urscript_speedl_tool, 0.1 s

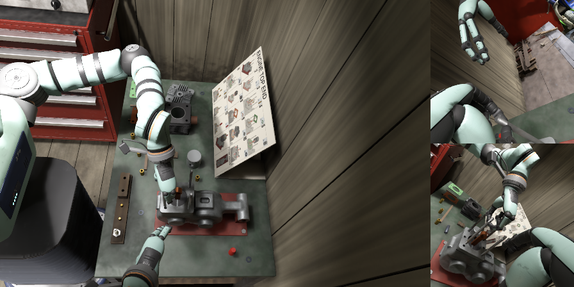R -41 715 146, 7 98 20, 35 -21 91, 81, tips 13 -10 103, 18 89 104, 3 90 105. L -30 759 296, 2 100 -4, -44 5 90, 0, tips 15 -29 90, 16 -44 92, 5 -37 53. Base. Camera 1797, 11 85 52, 99 -13 0

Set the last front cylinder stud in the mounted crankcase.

speedl(in_tool([0.000, 0.000, 0.000, 0.00, 0.00, 0.00]), a=5) # right
rq_move(0) # right
set_thumb([0.000, 0.000, 0.000]) # right
set_index([0.000, 0.000, 0.000]) # right
set_middle([0.000, 0.000, 0.000]) # right
speedl(in_tool([-0.015, 0.003, 0.035, 0.07, 0.09, -0.01]), a=5) # left
rq_move(255) # left
set_thumb([0.000, 0.000, 0.000]) # left
set_index([0.000, 0.000, 0.000]) # left
set_middle([0.000, 0.000, 0.000]) # left
set_base([0.000, 0.000, 0.00])
